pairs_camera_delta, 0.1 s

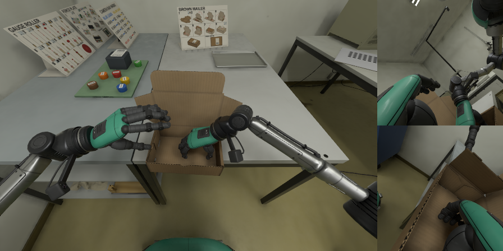R 30 110 503, 0 66 75, -100 -8 6, 66, tips 15 7 124, 21 87 125, 4 88 125, -13 90 122, -28 92 108. L -85 27 351, 81 14 57, -53 58 61, 96, tips 15 10 123, 21 -104 125, 4 -106 126, -13 -107 122, -28 -105 102. Base. Head 0 34. Camera 1187, 0 -66 -75

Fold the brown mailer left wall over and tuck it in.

R: position x=+2 y=+7 z=+7 rotation rx=-0.5 ry=+0.3 rz=-0.3 grip=+1 thumb thumb_x=+0 thumb_y=-1 thumb_z=+0 index index_x=+0 index_y=+1 index_z=+0 middle middle_x=+0 middle_y=+1 middle_z=+1 ring ring_x=+0 ring_y=+0 ring_z=+0 little little_x=+0 little_y=+0 little_z=+0 | L: position x=+1 y=+0 z=+1 rotation rx=-0.1 ry=+0.1 rz=-0.1 thumb thumb_x=+2 thumb_y=-3 thumb_z=+0 index index_x=+0 index_y=-2 index_z=+0 middle middle_x=+0 middle_y=+0 middle_z=+0 ring ring_x=+0 ring_y=+0 ring_z=+0 little little_x=+0 little_y=+1 little_z=+1 | base forward=+0 left=+0 turn_left=+0.0
